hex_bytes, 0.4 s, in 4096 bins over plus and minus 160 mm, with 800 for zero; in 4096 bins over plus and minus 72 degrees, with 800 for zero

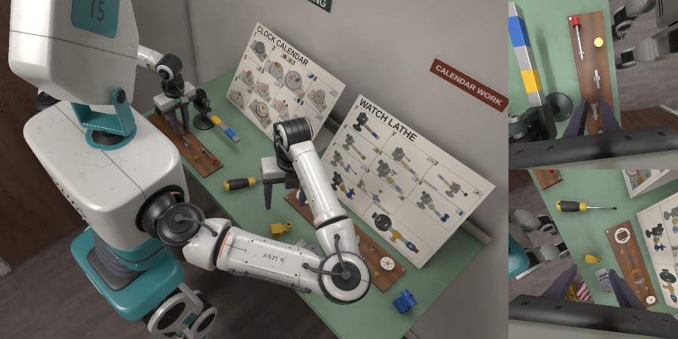R 89 843 545, 0 100 0, 99 0 13, 78. L -240 966 920, 0 100 0, -77 0 -64, 28. Base. Camera 1003, 1 79 61, 100 -1 0

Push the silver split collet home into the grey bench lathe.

8008008008008008006458017FF8058057FA808FF0800800800
